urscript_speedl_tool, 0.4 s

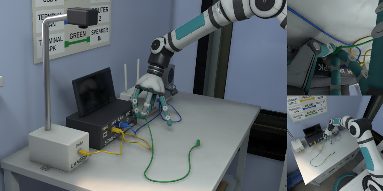R 17 473 1256, -26 91 -34, -48 -42 -77, 7, tips 0 -12 146, 100 -32 140, 8 9 145, -5 9 145, -89 -31 145. Camera 1376, 2 30 95, 100 -5 0

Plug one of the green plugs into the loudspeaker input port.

speedl(in_tool([-0.002, -0.004, -0.001, 0.00, 0.04, -0.08]), a=5)
rq_move(255)
set_thumb([0.000, 0.000, 0.000])
set_index([0.000, 0.000, 0.000])
set_middle([0.000, 0.000, 0.000])
set_ring([-0.003, 0.001, 0.001])
set_little([0.000, 0.000, 0.000])
